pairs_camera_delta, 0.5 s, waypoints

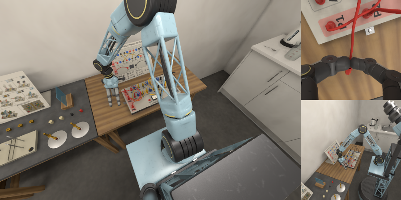R -267 -55 897, 7 61 79, 10 79 -61, 0, tips 0 -12 159, 30 124 157, 0 7 162, -30 124 158. Base. Camera 790, 0 -56 -83

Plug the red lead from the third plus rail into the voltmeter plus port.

position x=+3 y=-9 z=-14 rotation rx=+0.0 ry=-0.7 rz=-0.1 thumb thumb_x=+0 thumb_y=+9 thumb_z=-5 index index_x=+0 index_y=+2 index_z=-2 middle middle_x=+0 middle_y=-14 middle_z=-9 ring ring_x=+0 ring_y=+4 ring_z=-4 | base forward=+0 left=+0 turn_left=+0.0
